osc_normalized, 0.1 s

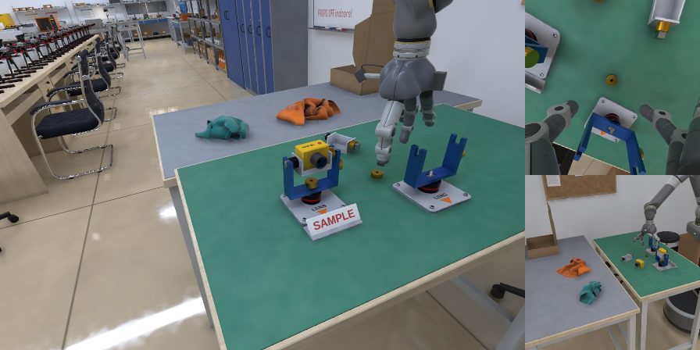R 542 75 96, -1 -1 -100, 63 -78 0, 96, tips 0 -66 176, 30 125 157, 0 54 178, -30 125 157. Camera 29 431 384, 85 -10 -52, -16 -98 -8

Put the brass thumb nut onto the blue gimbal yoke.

[0.035, 0.034, -0.064, 0.006, -0.003, 0.077, -0.01, 0.000, 0.018, 0.000, 0.000, 0.000, 0.000, 0.000, -0.023, 0.000, 0.000, 0.000, 0.000]
